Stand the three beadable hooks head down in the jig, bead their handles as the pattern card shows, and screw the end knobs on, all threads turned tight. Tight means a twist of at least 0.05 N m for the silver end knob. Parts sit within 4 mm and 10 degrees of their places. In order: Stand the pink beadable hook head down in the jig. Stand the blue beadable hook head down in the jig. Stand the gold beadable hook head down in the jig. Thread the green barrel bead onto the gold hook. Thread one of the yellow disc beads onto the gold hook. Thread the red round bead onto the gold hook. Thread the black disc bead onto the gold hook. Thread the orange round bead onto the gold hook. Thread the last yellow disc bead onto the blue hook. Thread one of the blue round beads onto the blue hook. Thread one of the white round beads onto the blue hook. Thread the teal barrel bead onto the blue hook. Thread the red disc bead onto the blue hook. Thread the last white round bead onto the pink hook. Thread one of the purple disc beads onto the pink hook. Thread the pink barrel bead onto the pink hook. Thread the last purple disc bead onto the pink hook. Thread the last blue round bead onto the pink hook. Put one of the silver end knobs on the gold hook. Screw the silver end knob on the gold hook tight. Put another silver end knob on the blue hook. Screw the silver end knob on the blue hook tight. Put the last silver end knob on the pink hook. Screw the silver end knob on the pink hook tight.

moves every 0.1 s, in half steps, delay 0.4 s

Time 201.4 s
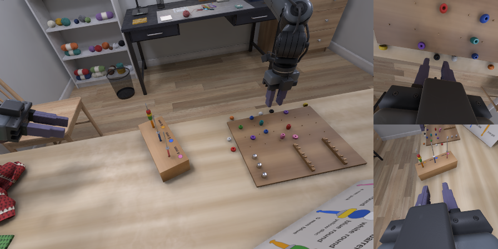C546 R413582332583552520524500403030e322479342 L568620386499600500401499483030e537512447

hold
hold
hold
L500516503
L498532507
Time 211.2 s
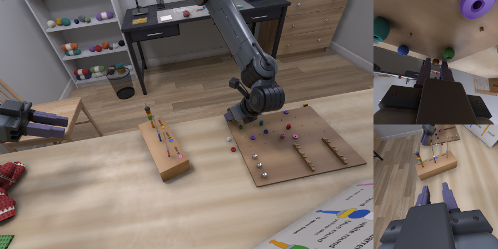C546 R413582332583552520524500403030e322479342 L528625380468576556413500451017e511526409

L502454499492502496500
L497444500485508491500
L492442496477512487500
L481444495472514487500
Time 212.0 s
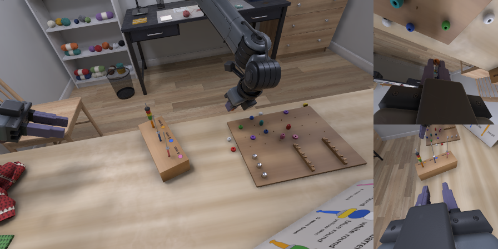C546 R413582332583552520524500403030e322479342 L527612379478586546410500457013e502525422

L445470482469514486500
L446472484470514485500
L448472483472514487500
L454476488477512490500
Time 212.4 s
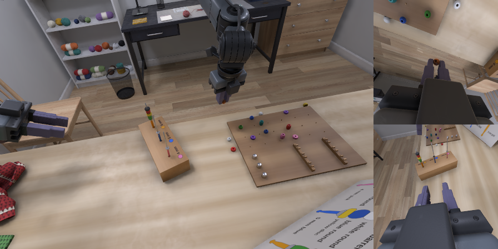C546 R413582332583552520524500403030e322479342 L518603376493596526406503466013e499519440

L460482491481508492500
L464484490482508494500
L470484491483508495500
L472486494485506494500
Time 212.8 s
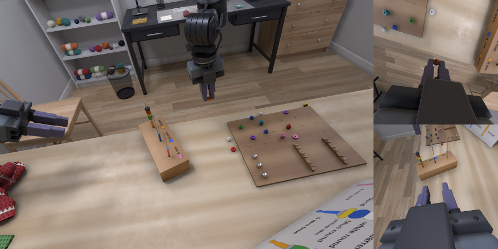C546 R414582332583552520524500403030e322479342 L507597373506600505403508476013e525513452

L473486496487506493500
L476486496488506494500
L473488498491506495500
L472488500489506493500
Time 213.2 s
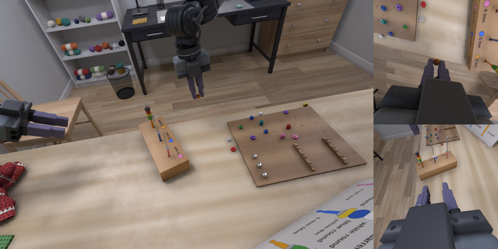C546 R414582332583552520524500403030e322479342 L499593371511599492402510480013e551509438

L469486496485508491500
L471486495485508491500e484482349
L468488495485508491500e464486375
L454486493480512488500e427496376
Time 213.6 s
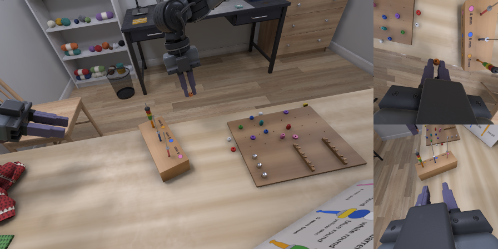C546 R414582332583552520524500403030e322479342 L494590370516597481402513483013e564507413

L443484489475514484500e398504382
L436486484472514484500e386512414
L434492488472514484500e390520452
L432496488472514484500e393524475
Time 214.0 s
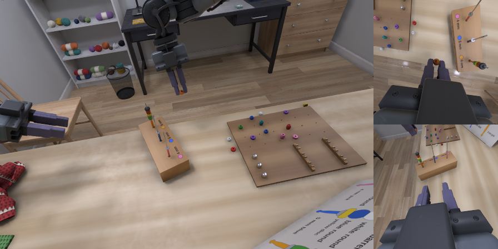C546 R414582332583552520524500403030e322479342 L487587368521592467402518487013e560504379

L433498487472512484500e400526493
L442500488476510489500e420522505
L451502490483508491500e441516509
L472500494491506495500e468510508
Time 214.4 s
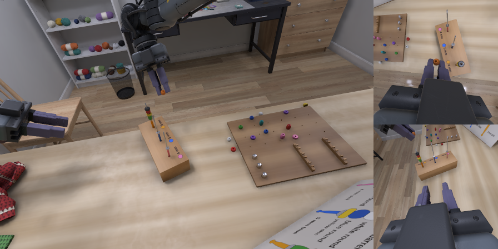C546 R414582332583552520524500403030e322479342 L473585365527579445404527493013e537505359

L490500500e490504503
hold
L500500500
hold
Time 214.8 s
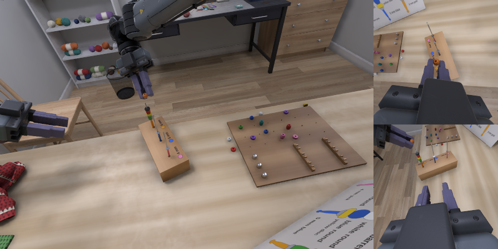C546 R413582332583552520524500403030e322479342 L461585362529567431406534494013e518510359

L500510500
L500520500
L499524498
L499524498e497508512
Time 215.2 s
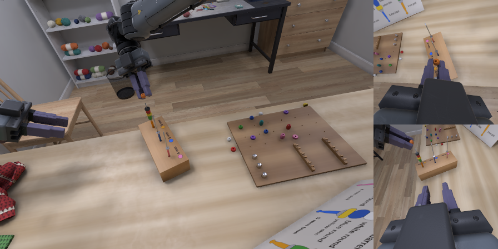C546 R413582332583552520524500403030e322479342 L461585362528566431406534495013e517511359

L500524503
L501520504501500502515
L501512502
hold
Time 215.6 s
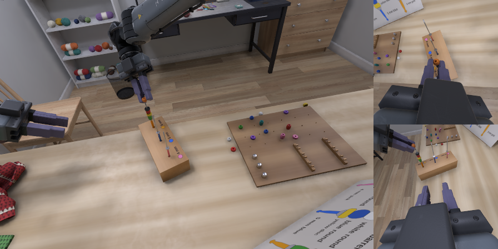C546 R413582332583552520524500403030e322479342 L461589362528566431406535495013e516511360

L500502500
hold
hold
hold
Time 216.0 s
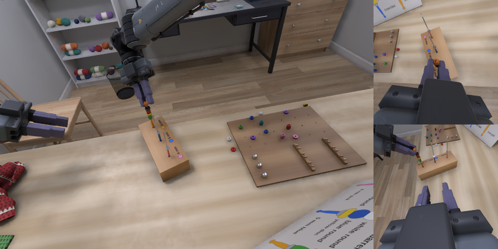C546 R413582332583552520524500403030e322479342 L461592362528567431406534495013e515512362

hold
L494482518502498499500
L493466536506498501500
L523468545512498506500
L567478539519494508500e586490506
L595492529523494507500e611480508
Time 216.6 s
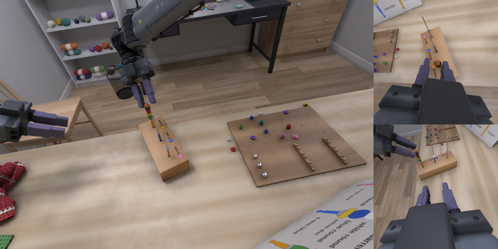C546 R413582332583552520524500403030e322479342 L461593362528567431406534495028e515512362

L603506520525494508500e613466504
L604516515523492510500e612456506
L605522513523494510500e604450509
L605526516525494508500e592442503
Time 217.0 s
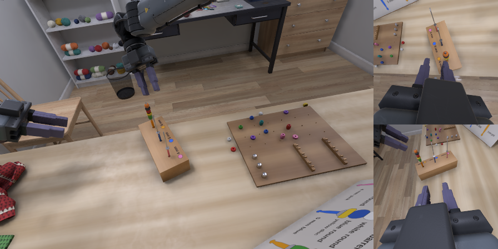C546 R413582332583552520524500403030e322479342 L467586371527574438405531495028e525512363

L598526514523494507500e576438496
L566520509515494506500e547456495
L535512505508496504500e526476497
L522506505507498502500e516484500
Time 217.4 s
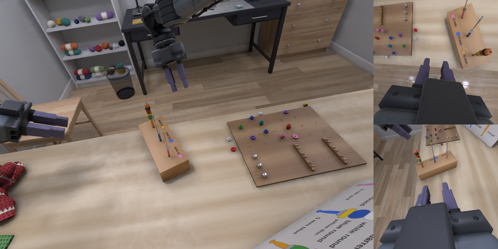C546 R413582332583552520524500403030e322479342 L490589375524586454403525496028e549503365

L521504504506500501500e513486500
L518508503507500502500e520488509
L513510510508498504500e539496543
L521506504e550500573
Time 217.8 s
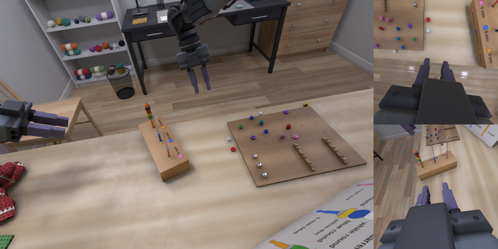C546 R413582332583552520524500403030e322479342 L505593377522592466402521495028e561493363

L528504500503500500500e543496563
L528504500503500500500e527490537
L536510500507498505500
L566520509516496508500e561468605
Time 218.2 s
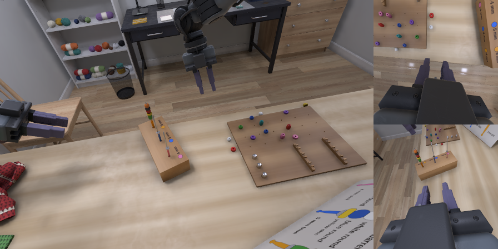C546 R413582332583552520524500403030e322479342 L509595378520594471402520495028e566491367

L596526515522494508500e563458624
L608528517522494508500
L605528513523494510500
L603526517526494510500
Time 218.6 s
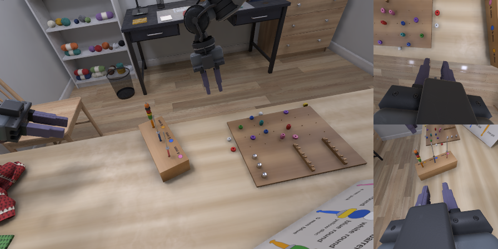C546 R413582332583553520524500403030e322479342 L515596379519595475402518495028e575488381

L603526517525492508500
L602526516525492508500e509478495
L601526514525494508500e504486486
L601526514525494508500e499496483
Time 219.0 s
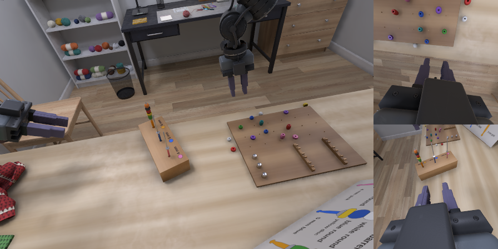C546 R413582332583552520524500403030e322479342 L538603382513599492401513493028e586479400

L601526517525494508500e495506478
L602524516525494508500e489516470
L601524517525494508500e482528461
L599526516525494508500
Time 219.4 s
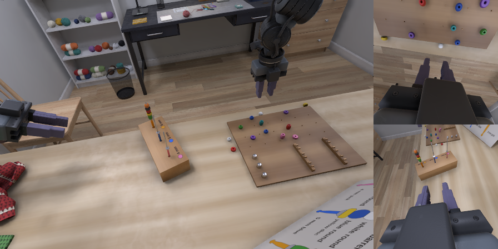C546 R413582332583552520524500403030e322479342 L561608386506599512401508490028e588474401

L590522513522494508500
L569516509515496506500
L545510505508498501500
L520504502
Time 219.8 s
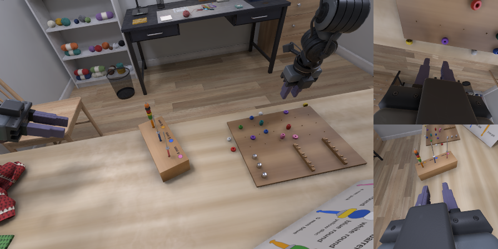C546 R414582332583552520524500403030e322479342 L583614390499595530401503486028e586477395

L506500501500500500500
hold
hold
L503516500502508499500
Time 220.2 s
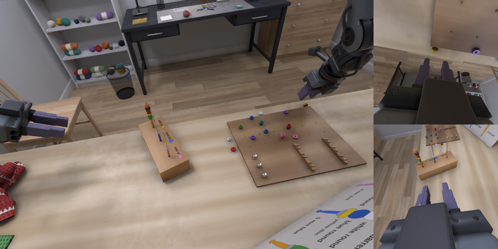C546 R413582332583552520524500403030e322479342 L598618392493591541402500482028e578487386

L504532502502514499500
L500540500500510500500
L501536502
L500522500
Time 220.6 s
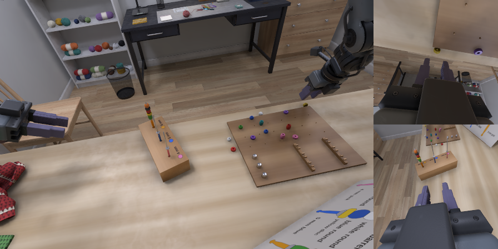C546 R413582332583552520524500403030e322479342 L599618392492591541402500482028e578487386

L500506500
hold
L502500499500500500472
hold
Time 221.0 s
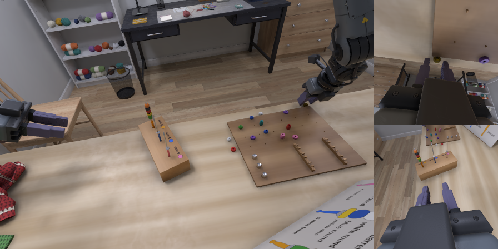C546 R414582332583552520524500403030e322479342 L600625392495590542401500489028e569497383

hold
hold
hold
hold
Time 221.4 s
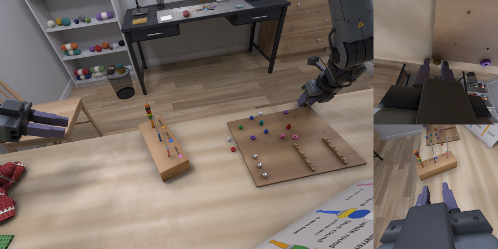C546 R414582332583552520524500403030e322479342 L600626392496590542401500489028e568498383

hold
hold
L500476500497502500500
L497452500494502502500
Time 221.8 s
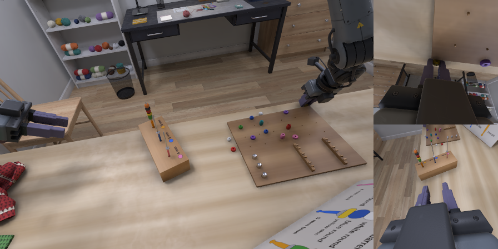C546 R413582332583552520524500403030e322479342 L600626392495590542401500489015e568498383

L493434495485504504500
L474430487478508507500
L454436481473512508500
L428452470470512511500
L409466465469512512500
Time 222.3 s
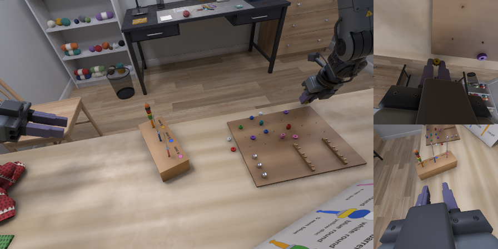C546 R413582332583552520524500403030e322479342 L599621392496591540400500490015e576490386

L402474463467512511500
L402478463467512511500
L400480464467514511500
L400480464467514511500
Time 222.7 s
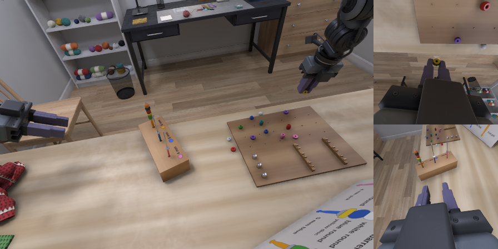C546 R414582332583552520524500403030e322479342 L589608388493597523400493499015e589471402

L399480466467512511500e501496514
L400480464467512511500
L400478464467512511500
L400478467467512511500
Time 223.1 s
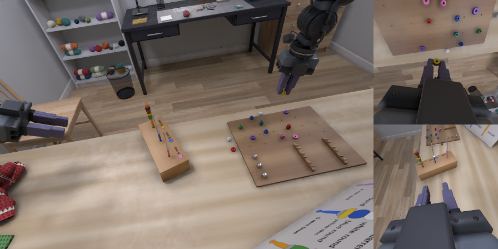C546 R413582332583552520524500403030e322479342 L568602380487599500402487512015e591466411

L400476464467514511500
L400476464466514509500
L399476466466512509500e486538486
L398476468467512511500e482544481
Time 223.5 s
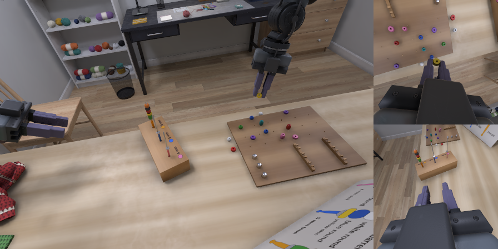C546 R413582332583552520524500403030e322479342 L545597372478595477404484524015e591467414

L400476464467514511500e478548482
L400476467467514511500e472554481
L400476467467512511500e468558479
L398480468467512511500e461564477
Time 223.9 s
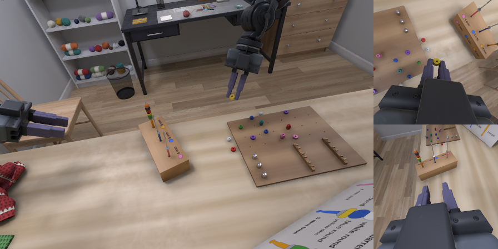C546 R413582332583552520524500403030e322479342 L523592364468585458409485538015e589474412

L398486468467512511500e453568476
L398492468467512511500e444568475
L400498470469514509500e438568473
L412502473472512507500e441560478
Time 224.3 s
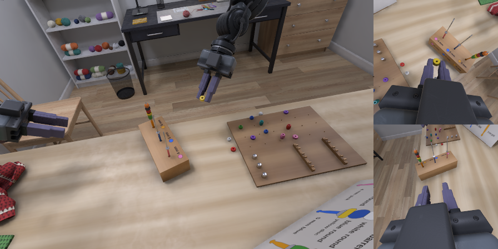C546 R414582332583552520524500403030e322479342 L501587356457569442414489550015e583485408

L435504480481506505500e452544485
L461502490490504503500
L485500497
hold
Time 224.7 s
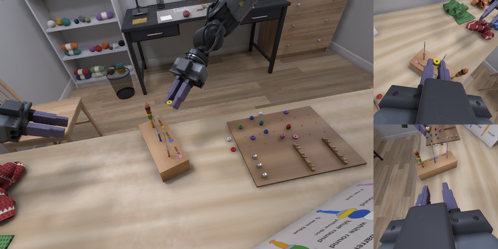C546 R413582332583552520524500403030e322479342 L478585349446550432421496561015e571500402

L500500500
hold
L499500498500506500500
L499502498500518500500
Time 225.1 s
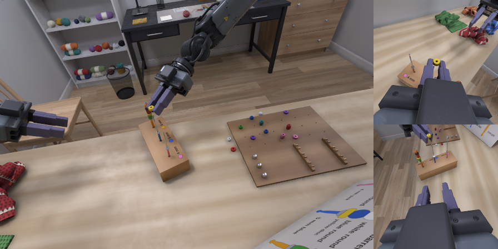C546 R413582332583552520524500403030e322479342 L468585346442542430423500564015e564506400

L500502497500526500500
L502500499500532500500
L500500500500536500500
L500502500501536502500
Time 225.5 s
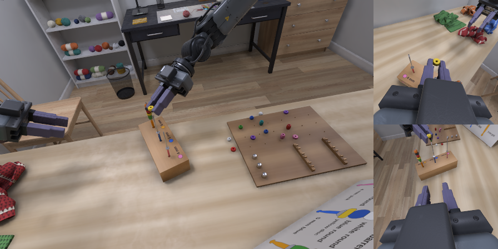C546 R413582332583552520524500403030e322479342 L468585346440542432425500567015e564506399

L499502498501536502500
L500502500500536500500e507474448
L503500500500532500500
L503500500502528499500
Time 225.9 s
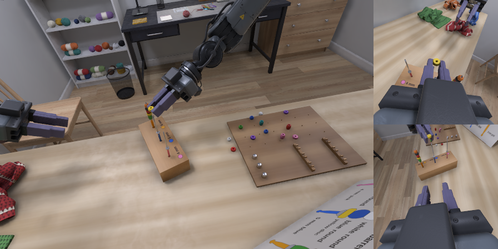C546 R414582332583552520524500403030e322479342 L468586346425542449444501583015e569501392

L501500502502520499500
hold
L500500500500502500500e499502506
hold
